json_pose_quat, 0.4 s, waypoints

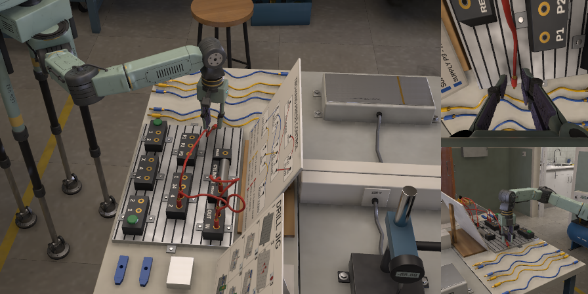R 781 145 56, 1 -3 -100, -91 -42 0, 28. Base. Camera 1672 -865 1199, -48 56 -68, 77 64 -2
{"arm": {"position": [0.781, 0.145, 0.056], "rotation": [0.008, 0.844, -0.537, 0.012], "gripper": 0.028}, "base": [0.000, 0.000, 0.000]}

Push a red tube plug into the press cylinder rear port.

{"arm": {"position": [0.782, 0.145, 0.043], "rotation": [0.008, 0.843, -0.538, 0.013]}}
